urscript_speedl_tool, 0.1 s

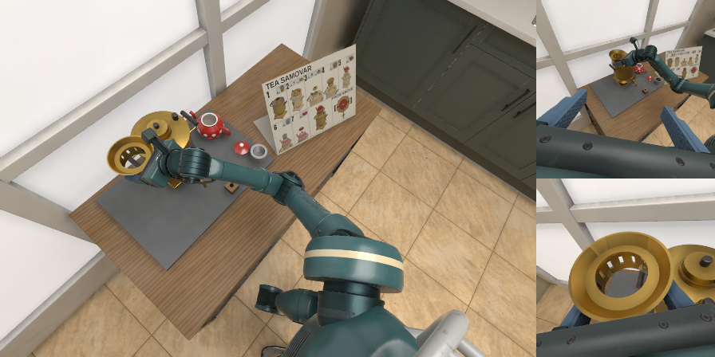R -284 656 324, -80 55 26, 31 -1 95, 80. L -162 399 -142, -15 48 87, 99 12 10, 110. Base. Camera 971, 7 91 41, 100 -8 0

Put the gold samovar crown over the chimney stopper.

speedl(in_tool([0.039, 0.212, -0.047, -0.35, 0.01, 0.23]), a=5) # right
rq_move(91) # right
speedl(in_tool([0.000, 0.000, 0.000, 0.00, 0.00, 0.00]), a=5) # left
rq_move(0) # left
set_base([0.000, 0.000, 0.00])
